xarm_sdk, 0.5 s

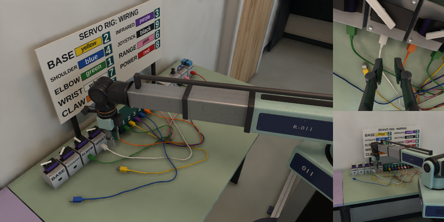R 514 -601 874, -2 3 -100, -79 -61 0, 23. Base. Camera 752 72 1608, -44 -62 -65, -82 58 1
arm.set_servo_cartesian([513.9, -601.2, 874.3, 180.0, 1.9, -52.3])
arm.set_gripper_position(203)
base.move(0.0, 0.0, 0.0)

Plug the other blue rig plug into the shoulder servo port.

arm.set_servo_cartesian([633.4, -538.2, 871.7, 179.9, 0.7, -39.2])
base.move(-0.2, -0.1, 0.0)
